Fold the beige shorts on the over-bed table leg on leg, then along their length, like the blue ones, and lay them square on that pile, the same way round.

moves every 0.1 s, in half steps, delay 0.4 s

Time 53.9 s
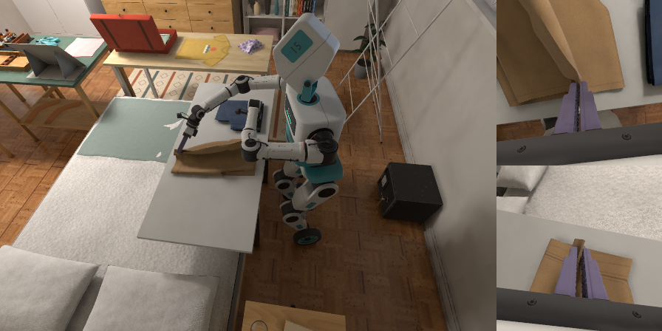C553 R386803502448572455490547588008e484741572 L492797514491600503515499599004e494726437

R499512504496500499500 L503528509499500496500
R499512504 L501524507
R500510503499500499500 L500518506499500499500
R500506500497500500500 L501512504
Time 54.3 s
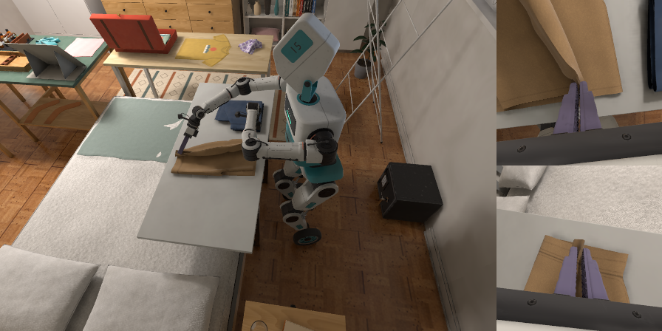C553 R386807504450572451491552585008e485745572 L492806518494600501514499599004e495731442

hold
R500502500500500500500
hold
hold
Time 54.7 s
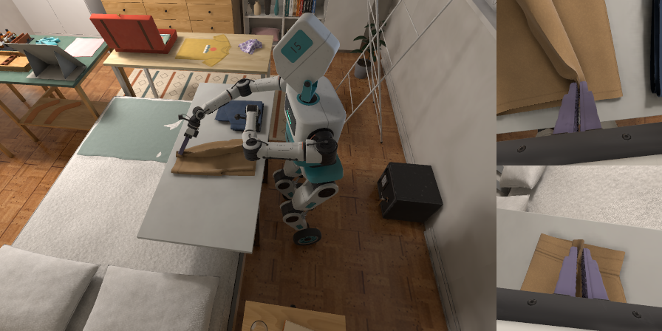C553 R386810505451571450491553584008e485747572 L492811519496600500514500599004e496734445

hold
R499500501500500500514 L500502500501500499518
hold
R499500499
hold
R500500500 L500500500
